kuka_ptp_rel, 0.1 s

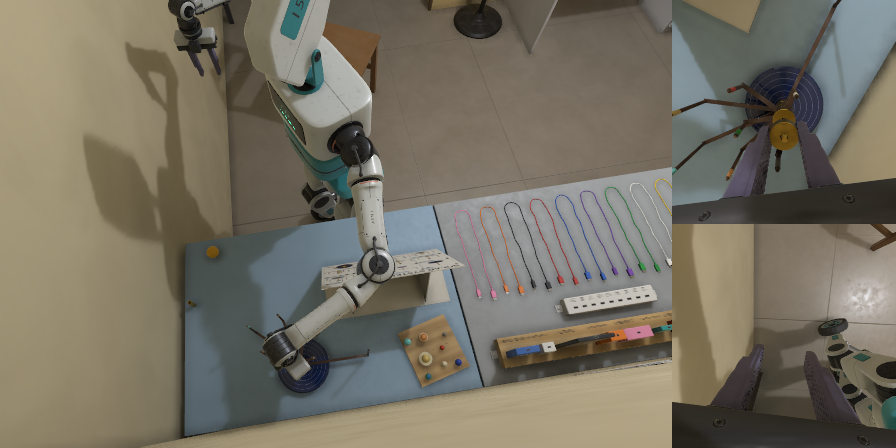R joints 85 110 -65 127 -76 105 -41, 240 -460 301, 0 0 -100, -87 49 0, 52. L joints 71 66 -64 63 -101 94 5, 482 561 182, -1 0 -100, -17 99 0, 33. Torso joints 398. Base. Camera 393 752 1395, -18 -37 -91, -85 53 -5

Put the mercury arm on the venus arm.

R: PTP_REL {A1 0.00, A2 0.04, A3 -0.02, A4 -0.01, A5 0.00, A6 -0.02, A7 -0.05}
L: PTP_REL {A1 -1.46, A2 -0.26, A3 -0.26, A4 -0.41, A5 0.13, A6 -1.78, A7 -0.12}
L: GRIP(0.0)
